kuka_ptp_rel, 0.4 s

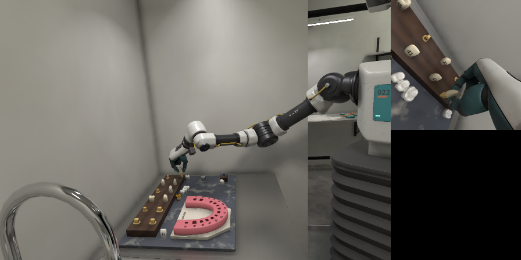R joints 15 52 78 16 -75 25, 412 -680 100, -26 -27 -93, 77 -64 -2, 3, tips 15 34 125, 16 59 126, 6 44 67, -10 40 60, -21 40 54. Torso joints 442. Base. Camera 907 238 486, -54 -82 -19, -82 56 -9

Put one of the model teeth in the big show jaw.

PTP_REL {A1 0.80, A2 -9.21, A3 11.57, A4 -7.81, A5 -10.54, A6 -3.60}
GRIP(0.0)
SET_thumb({thumb_x 0.1, thumb_y 6.2, thumb_z -2.5})
SET_index({index_x 0.8, index_y -4.4, index_z -1.9})
SET_middle({middle_x 0.1, middle_y 1.2, middle_z -2.3})
SET_ring({ring_x 0.1, ring_y 1.4, ring_z -2.5})
SET_little({little_x -0.3, little_y 0.9, little_z -2.0})
